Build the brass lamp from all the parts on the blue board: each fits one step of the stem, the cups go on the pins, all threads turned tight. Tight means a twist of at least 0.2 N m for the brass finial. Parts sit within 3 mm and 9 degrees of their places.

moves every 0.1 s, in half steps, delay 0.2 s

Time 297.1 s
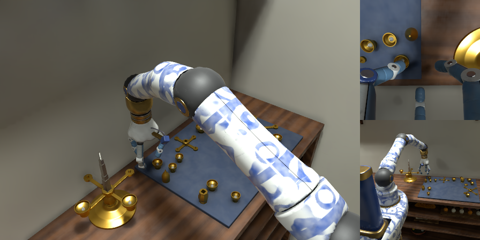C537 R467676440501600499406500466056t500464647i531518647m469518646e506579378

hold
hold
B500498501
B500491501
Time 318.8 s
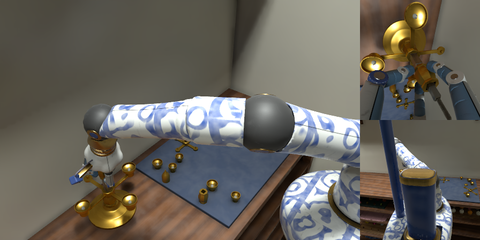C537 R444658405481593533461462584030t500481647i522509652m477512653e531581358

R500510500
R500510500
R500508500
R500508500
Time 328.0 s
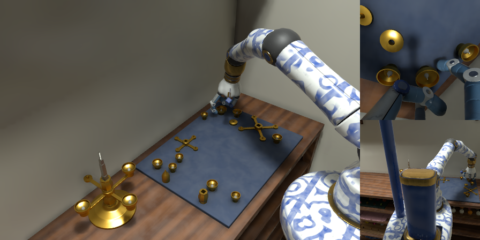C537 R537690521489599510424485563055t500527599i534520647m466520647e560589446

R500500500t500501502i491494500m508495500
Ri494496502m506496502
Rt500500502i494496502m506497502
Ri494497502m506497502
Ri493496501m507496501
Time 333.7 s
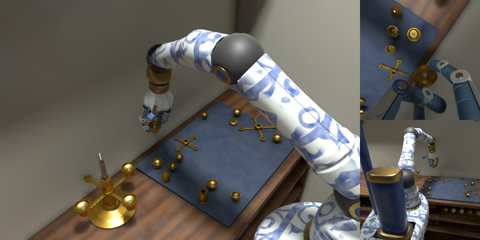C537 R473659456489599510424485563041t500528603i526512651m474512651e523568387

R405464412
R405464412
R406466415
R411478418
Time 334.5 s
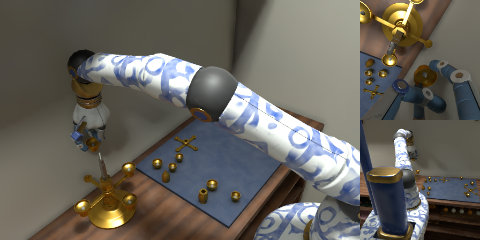C537 R434646421489599510424486563041t500528603i526512651m474512651e510578372

hold
hold
hold
R500500500
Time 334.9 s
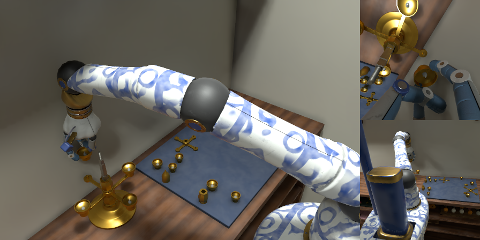C537 R430650417489599509424485563041t500528603i526512651m474512651e508581371

R499504502
R497508500
R497510500
R497508500502500501500
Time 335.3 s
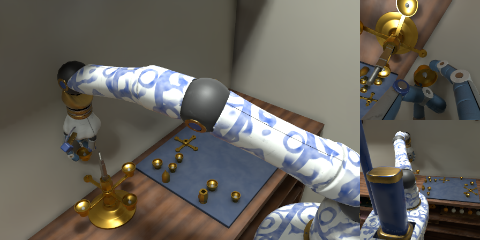C537 R430651417489599509424485563041t500528603i526512651m474512651e508581371

R499508502
R499510502
R497510500500500503500
R497510500
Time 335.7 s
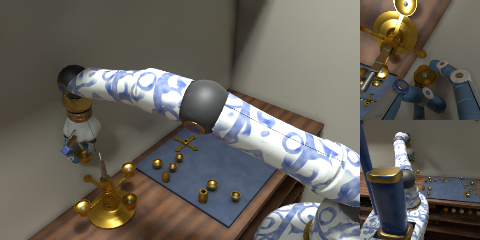C537 R430653418488599510424485563041t500528603i526512651m474512651e507582371

R498508499
R497510500
R497510500
R497510500
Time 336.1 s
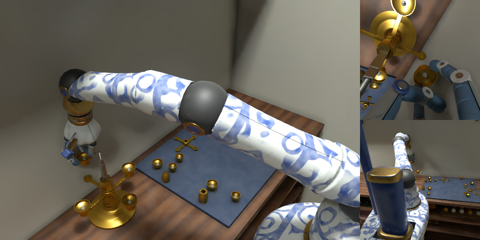C537 R429655418487599510424484563041t500528603i526512651m474512651e507582371

R497510500502500501500
R499510502
R499510502
R499510502
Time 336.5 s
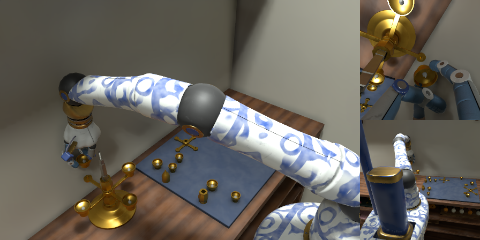C537 R428658418487599511424483563041t500528603i526512651m474512651e506584371

R497510500
R498508499
R500510500
R500510500
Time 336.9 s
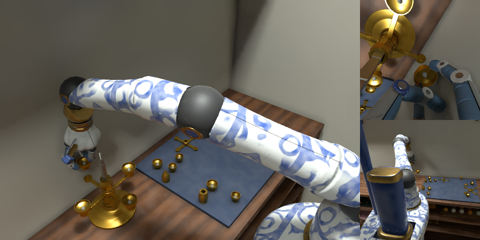C537 R428660418487599511424483563041t500528603i526512651m474512651e506585371

R499510502
R499510502
R499510502
R500510500
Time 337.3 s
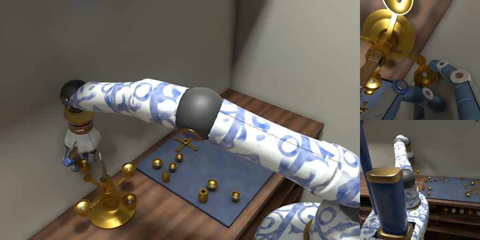C537 R428663418487599511424483563041t500528603i526512651m474512651e505586372

R500510500
R499510502
R499510502
R499508502
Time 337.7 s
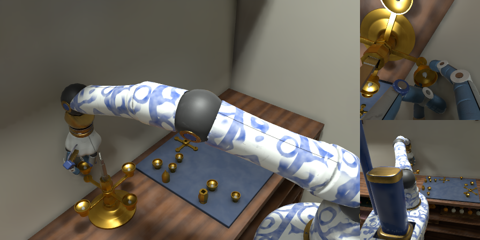C537 R427665418487599511424483563041t500528603i526512651m474512651e505587372

R500506500
hold
hold
hold
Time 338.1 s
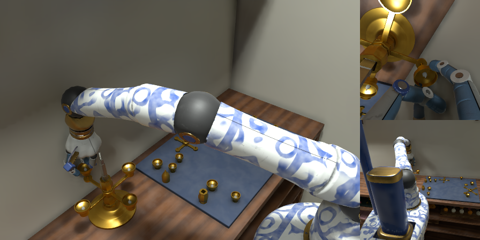C537 R427667418487599511424483563041t500528603i526512651m474512651e505588372

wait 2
R500502500
R500506500
R502510501
R502510501
R500508500
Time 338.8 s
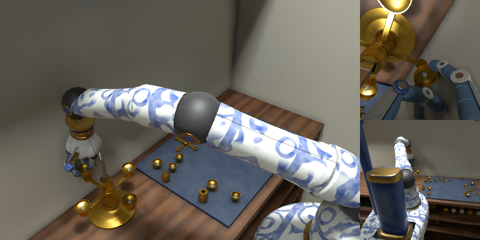C537 R427667418487599511424483563041t500528603i526512651m474512651e504589372

R500508500
R500510500
R500510500
R500510500
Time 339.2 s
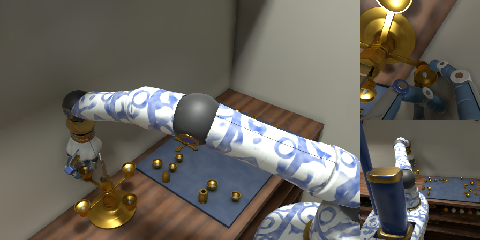C537 R427670419487599511424483563041t500528603i526512651m474512651e504590372

R500508500
hold
R502502501
hold
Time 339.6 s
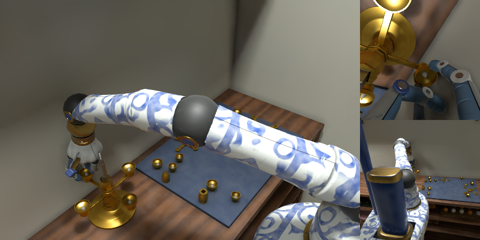C537 R427672419487599511424483563041t500528603i526512651m474512651e504591372

hold
Ri504502500m495503500
Ri507504500m492504500
Ri510506500m490506500
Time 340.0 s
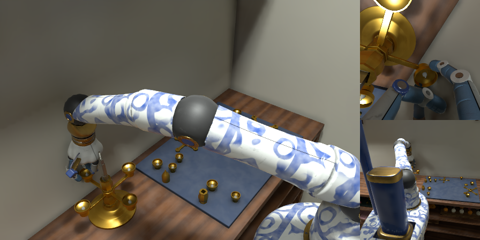C537 R427672419487599511424483563041t500528603i526512651m474512651e504591372

Ri506504499m495503499
Ri501502498m500502498
Ri499502498m501502498
Ri499502498m501501498
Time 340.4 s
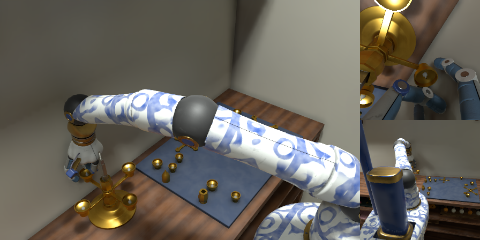C537 R427672419487599511424483563054t500528603i534517651m465517651e504591372

Ri499501498m501501498
Ri498500498m502500498
Ri499500498m502500498
hold
hold
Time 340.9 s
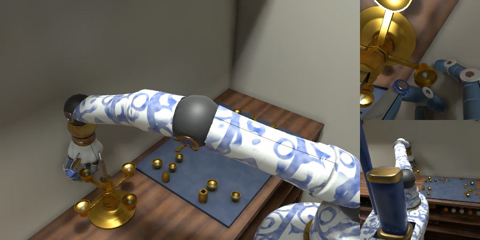C537 R427672419487599511424483563050t500528603i531518647m469518647e504591372

hold
hold
hold
R498500499
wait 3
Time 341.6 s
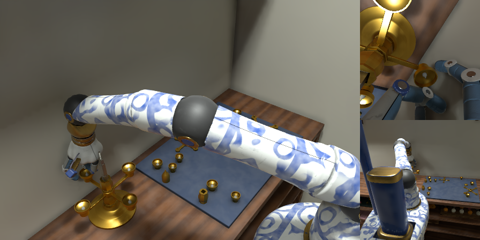C537 R427672419487599511424483563051t500528603i531518647m469518647e504591372

R503476500
R503454500
R503444500
R502442501
R504438498
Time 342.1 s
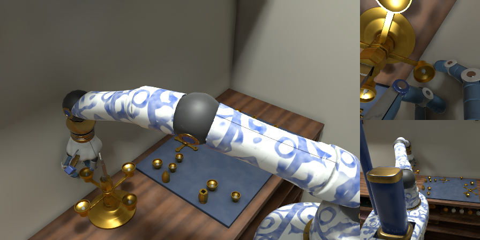C537 R427668418487598511424483563051t500528603i531518647m469518647e505588372

R512432496
R530432506e519452487
R550438523e527444489
R565458543
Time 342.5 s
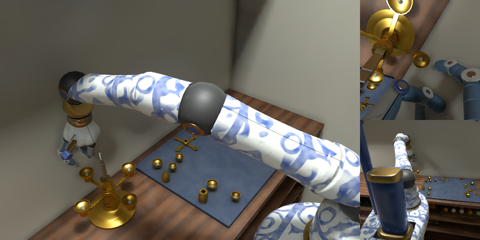C537 R428657418487598511424483563051t500528603i531518647m469518647e507582371

R573478556
R564490552
R549494539
R527496521
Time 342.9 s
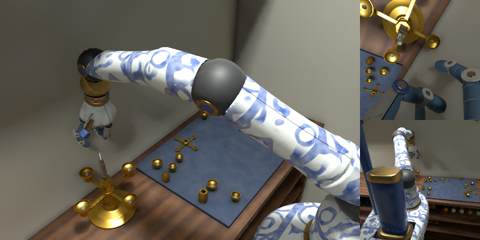C537 R441645426486598511424482562051t500528603i531518647m469518647e514571371

hold
R502500501
hold
R503500502t500489518i490494500m509494500
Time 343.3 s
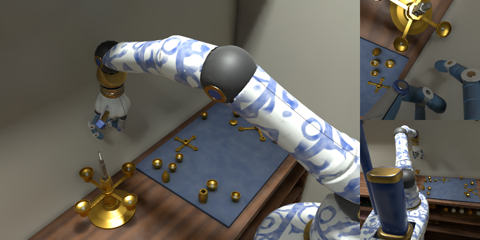C537 R447645431486598511424483562051t500528603i531518647m469518647e517567373

R519504511t500455540i495497500m504497500
R543508523t500448539
R569512538498502499500t500456524
R589516550497502498500t500477508
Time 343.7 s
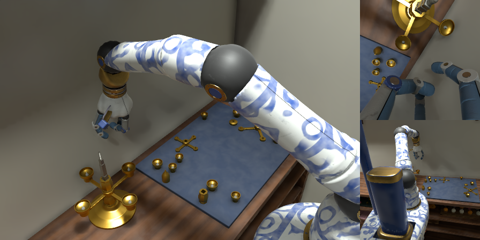C537 R450645433487599511424483563026t500504632i526515647m474515647e518567373

R604518558498500496500
R610520560496500495500
R611522561496502495500e530486531
R610522562496502495500t500499500
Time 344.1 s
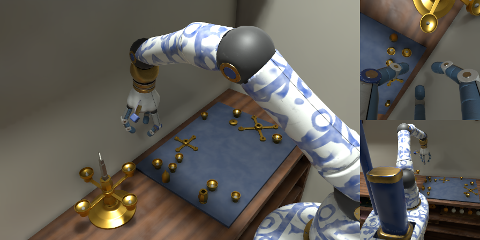C537 R470649443488599509424485563044t500471647i526515647m473515647e524561377

R611522561496500495500
R611520561496500495500
R611520561497502493500
R610522560497502493500
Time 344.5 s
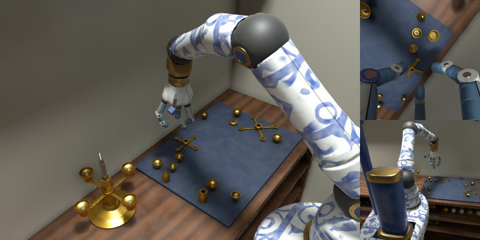C537 R493654456491599507424489564045t500470647i526515647m473515647e531558385

R610522560496502495500
R611522561496502495500e527516548
R611520561e526520550
R610520562498500496500
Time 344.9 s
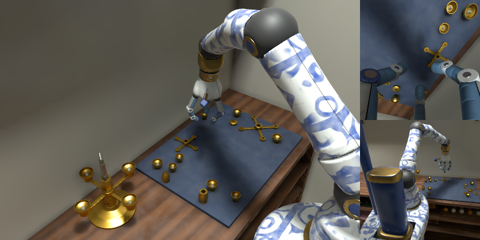C537 R517658469494600504424493565045t500470647i526515647m473515647e538559395

R611522561496500495500
R611522561497502493500
R610522560
R608524558500500497500
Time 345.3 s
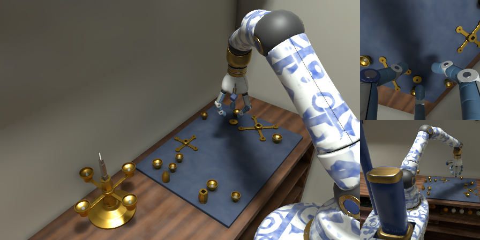C537 R540663482497600501424497565045t500470647i526515647m473515647e545564406

R599534554498500496500
R581542545
R551542528
R525538513
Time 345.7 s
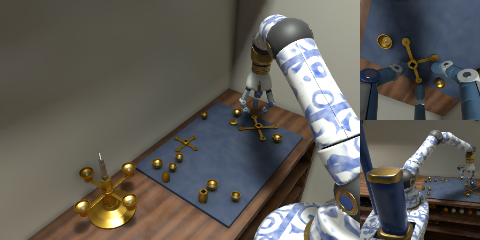C537 R562670494500600499425500566045t500470647i526515647m473515647e555573419

R508524503
hold
hold
hold
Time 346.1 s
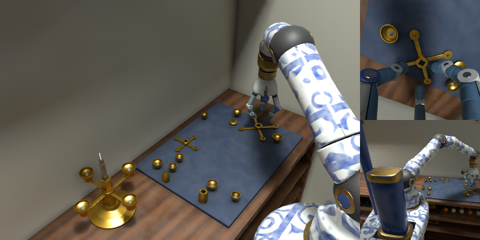C537 R567676497500600500425500566045t500470647i526515647m473515647e558579424

R499522504
R500546507
R500560507e493538517
R500558503
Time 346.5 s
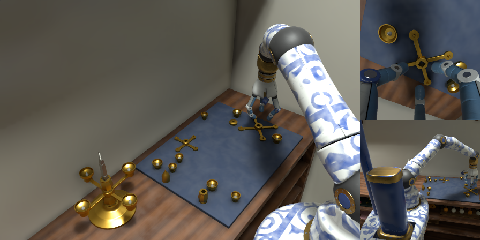C537 R567679497500600500425500566045t500470647i526515647m473515647e558579424

R500548500
R500534500
R500518500
hold
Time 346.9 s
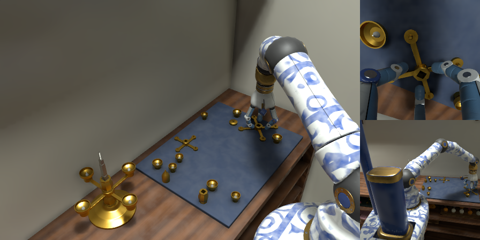C537 R567690498500600500425500566045t500470647i526515647m473515647e558587427

hold
hold
Rt500505500i495497500m505498500
hold
Rt500505500m505497500
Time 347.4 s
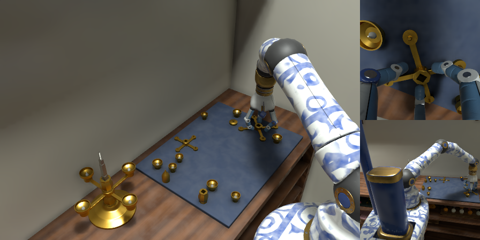C537 R567692498500600500425500566045t500470647i526515647m473515647e558588428

Rt500505500i495497500m505497500
Rt500505500i495497500m506497500
Rt500505500i495498500m506498500
Rt500505500i494498499m507498499
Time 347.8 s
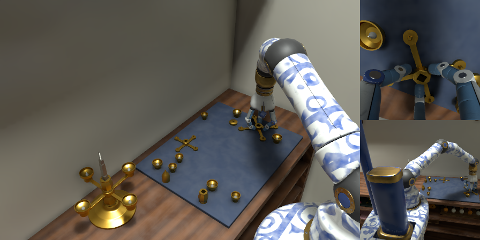C537 R567692498500600500425500566034t500476647i522512647m478512647e558588428

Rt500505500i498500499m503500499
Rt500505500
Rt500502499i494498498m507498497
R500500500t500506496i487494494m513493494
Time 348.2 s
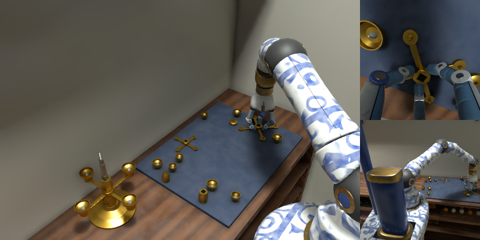C537 R567692498500600500425500566026t500482647i520511647m479511648e558588428

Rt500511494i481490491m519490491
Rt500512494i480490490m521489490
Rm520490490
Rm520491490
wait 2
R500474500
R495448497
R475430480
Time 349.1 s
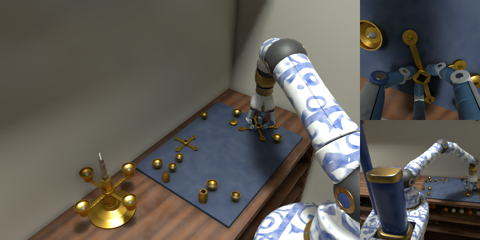C537 R567692498500600500425500566023t500483646i519509647m481509647e558588428

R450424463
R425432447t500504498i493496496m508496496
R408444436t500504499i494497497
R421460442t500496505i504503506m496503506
